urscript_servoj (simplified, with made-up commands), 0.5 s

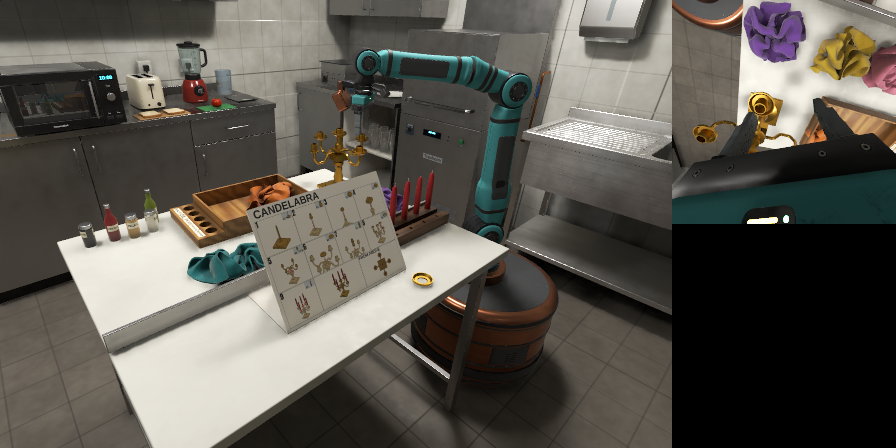R joints -47 -3 88 -1 94 31, 445 411 300, 1 0 -100, -27 96 -1, 78. Base. Camera -337 1586 663, 53 -70 -47, -79 -61 2
servoj([-0.8229, -0.0494, 1.5385, -0.0097, 1.6462, 0.5475])
rq_move(73)
set_base([0.000, 0.000, 0.0000])

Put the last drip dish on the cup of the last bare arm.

servoj([-1.1086, -0.0839, 1.6015, 0.0047, 1.6215, 0.6752])
set_base([0.000, 0.000, -0.0001])
